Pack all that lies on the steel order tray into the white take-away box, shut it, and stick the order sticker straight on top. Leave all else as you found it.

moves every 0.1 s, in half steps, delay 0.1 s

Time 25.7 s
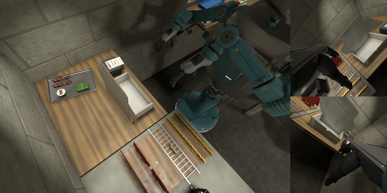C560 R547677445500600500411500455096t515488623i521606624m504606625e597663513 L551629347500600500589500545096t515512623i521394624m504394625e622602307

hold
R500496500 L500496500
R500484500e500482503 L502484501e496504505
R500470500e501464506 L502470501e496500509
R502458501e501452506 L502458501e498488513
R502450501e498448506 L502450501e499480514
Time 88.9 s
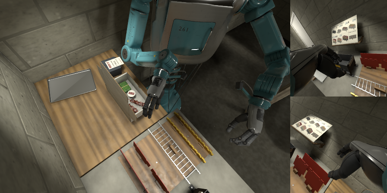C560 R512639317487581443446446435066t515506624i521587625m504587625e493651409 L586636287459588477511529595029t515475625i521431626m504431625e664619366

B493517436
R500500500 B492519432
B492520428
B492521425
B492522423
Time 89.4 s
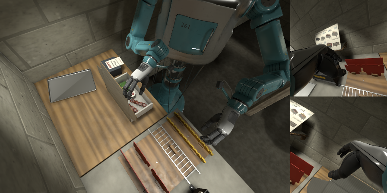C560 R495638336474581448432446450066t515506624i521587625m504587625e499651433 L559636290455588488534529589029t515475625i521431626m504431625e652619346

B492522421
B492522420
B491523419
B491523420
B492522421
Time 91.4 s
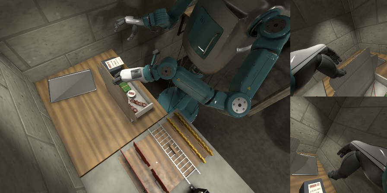C560 R479639427443581487418446521066t515506624i521587625m504587625e554651485 L484636347462588527590529531029t515475625i521431626m504431625e590619312

hold
hold
L503500500496492502500
L507500500493482502500
L510498500490474503500
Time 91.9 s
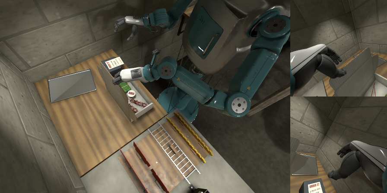C560 R479639427443581487418446521066t515506624i521587625m504587625e554651485 L485636347460588524589531534029t515475625i521431626m504431625e590621313

L510498500486470502500
L507500500483466500500
L503506500484468498500
L490528500488478499500
L477550498494488498500
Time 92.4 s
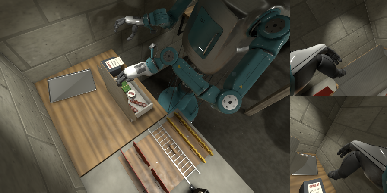C560 R479639427443581487418446521066t515506624i521587625m504587625e554651485 L486637346456590501576537553029t515475625i521431626m504431625e585625320

L476556499497494498500
L480544500
L490524500
hold
L500500500
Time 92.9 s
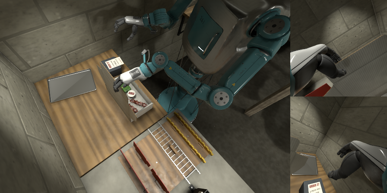C560 R479639427443581487418446521066t515506624i521587625m504587625e554651485 L481648346457590498574537555029t515475625i521431626m504431625e583628324

hold
Lt500496500i500504500m500503500
Lt500494500i500506500m500505500
Lt500494500i500506500m500505500
Lt500495500i500506500m500505500
Lt500496500i500506500m500505500
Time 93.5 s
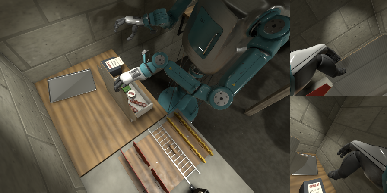C560 R479639427443581487418446521066t515506624i521587625m504587625e554651485 L481648346457590498574537555018t515470625i521437626m504436625e583628324

Lt500495500i500506500m500505500
Lt500495500i500506500m500505500
Lt500495500i500507500m500505500
Lt499495500i500507500m500505500
Lt499495500m500505500
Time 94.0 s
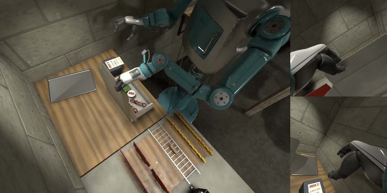C560 R479639427443581487418446521066t515506624i521587625m504587625e554651485 L481648346457590498574537555003t516463625i521445626m504443626e583628324

Lt500500499i500503499m500505500
Lt501491497i499508497m500501499
Lt502483494i499511496m500502498
Lt502476491i499513495m500503497
L500502500499500502500i499511495e501496496
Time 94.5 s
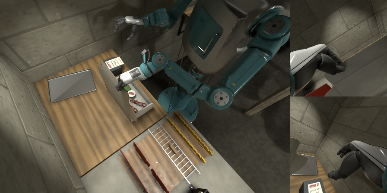C560 R479639427443581487418446521066t515506624i521587625m504587625e554651485 L481647346457590498575537555000t515464625i522450626m504449624e583628324

L508504506493500510500t502478492
L519506514487500518500
L530512523481500526500
L535520526477500530500
L534530525476500532500t501482493i498514494m500504498
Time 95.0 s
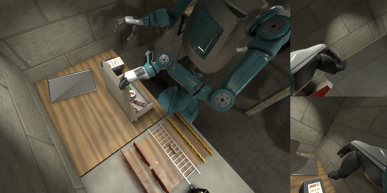C560 R479638427443581487418446521066t515506624i521587625m504587625e554651485 L487649350442580487566556550000t516460624i522447626m504447624e590634325

L530542523474500531500
L526554519476500529500e532534521
L519562514476500529500e525530524
L511570508476500529500e516530529
L505576504477500528500e506526535
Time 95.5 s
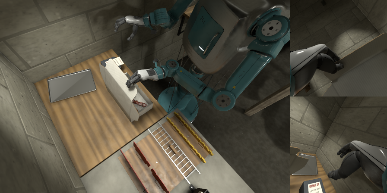C560 R479639427443581487418446521066t515506624i521587625m504587625e554651485 L493657354421554471544583534000t516456623i521444627m503443626e598642330

L498568499477500528500e494520538
L495558496478500526500t502484493i499517494m501508497
L494550495484500521500
L494542495490500513500
L494532498496502502500
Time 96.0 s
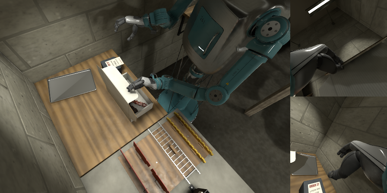C560 R479638427443581487418446521066t515506624i521587625m504587625e554651485 L492665353411528463522596518002t516460624i523444627m504440626e594646339

L496524499
Lt501483493i497519493
hold
Rt500504500i500497500m500497500 Lt501487495i497514495m500509497
Rt500510500i500491500m500492500 Lt500495499i497504499m500503500
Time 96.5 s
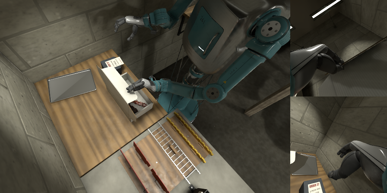C560 R479638427443581487418446521066t515506624i521587625m504587625e554651485 L491666353410524463520597516003t516460624i525445627m504440626e593646340

R498500499t500513500i500488500m500488500 L497518500t500499500i499499500m500499500
R498498499t500512500i500488500m500488500 L497514500t501500500i500498501m500499500
R497498498t500503500i500498500m500499500 L499508502t501500499i500498500m500499499
R488502493498496496500t500499500i500499500m500499500 L508498509504500495500t501501499i500497500m500499499
R478506486497492490500t500502500i500498500m500497500 L520490513504498495500t500505500i499493500m500497499
